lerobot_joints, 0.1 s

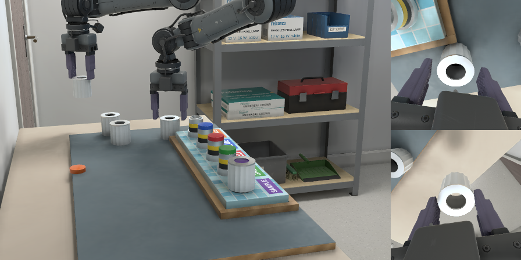R joints 6 1 20 84 -71 -91 -3, 423 -300 172, 0 0 -100, 81 -58 0, 54. L joints -7 -7 -62 73 35 -74 94, 194 -101 81, -1 0 -100, 91 -41 -1, 70. Torso joints 748. Base. Camera 467 1334 474, -23 -93 -29, -97 24 -1
{"right_j1.pos": 6.4, "right_j2.pos": 1.1, "right_j3.pos": 20.2, "right_j4.pos": 84.2, "right_j5.pos": -71.0, "right_j6.pos": -91.5, "right_j7.pos": -3.4, "right_grip.pos": 57, "left_j1.pos": -6.7, "left_j2.pos": -7.2, "left_j3.pos": -62.0, "left_j4.pos": 73.2, "left_j5.pos": 34.9, "left_j6.pos": -73.9, "left_j7.pos": 93.9, "left_grip.pos": 74, "t1.pos": 747.6, "forward.pos": 0.0, "left.pos": 0.0, "turn_left.pos": 0.0}

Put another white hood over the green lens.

{"right_j1.pos": 6.4, "right_j2.pos": 1.0, "right_j3.pos": 20.2, "right_j4.pos": 84.2, "right_j5.pos": -71.0, "right_j6.pos": -91.5, "right_j7.pos": -3.4, "right_grip.pos": 49, "left_j1.pos": -7.2, "left_j2.pos": -8.3, "left_j3.pos": -60.0, "left_j4.pos": 70.2, "left_j5.pos": 33.3, "left_j6.pos": -71.2, "left_j7.pos": 93.9, "left_grip.pos": 74, "t1.pos": 747.6, "forward.pos": 0.0, "left.pos": 0.1, "turn_left.pos": 0.0}
